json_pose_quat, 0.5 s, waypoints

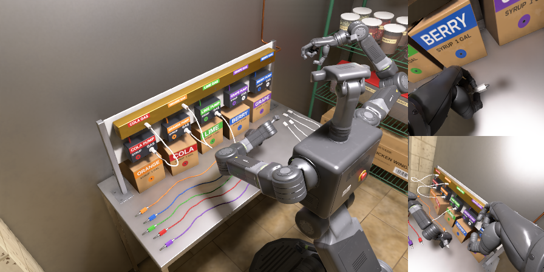R 341 -312 458, 20 42 -88, 79 47 40, 18, tips 17 24 106, 17 70 108, 6 44 74, -10 40 66, -22 39 59. L 477 -148 -4, 3 -24 -97, -99 -12 0, 2, tips 18 -34 105, 19 -57 107, 6 -45 63, -10 -43 56, -22 -41 51. Base. Camera -333 810 1103, 61 -46 -64, -64 -76 -6
{"right": {"position": [0.341, -0.312, 0.458], "rotation": [0.011, -0.456, -0.856, -0.242], "gripper": 0.018, "thumb": [0.017, 0.024, 0.106], "index": [0.017, 0.070, 0.108], "middle": [0.006, 0.044, 0.074], "ring": [-0.010, 0.040, 0.066], "little": [-0.022, 0.039, 0.059]}, "left": {"position": [0.477, -0.148, -0.004], "rotation": [0.080, 0.743, -0.658, 0.091], "gripper": 0.002, "thumb": [0.018, -0.034, 0.105], "index": [0.019, -0.057, 0.107], "middle": [0.006, -0.045, 0.063], "ring": [-0.010, -0.043, 0.056], "little": [-0.022, -0.041, 0.051]}, "base": [0.000, 0.000, 0.000]}

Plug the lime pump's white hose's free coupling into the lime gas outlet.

{"right": {"position": [0.342, -0.312, 0.458], "middle": [0.006, 0.044, 0.073], "little": [-0.021, 0.039, 0.059]}, "left": {"position": [0.476, -0.137, 0.065], "rotation": [0.097, 0.757, -0.639, 0.094], "gripper": 0.000, "thumb": [0.020, -0.047, 0.098], "index": [0.021, -0.042, 0.098], "ring": [-0.011, -0.043, 0.056], "little": [-0.022, -0.041, 0.050]}}
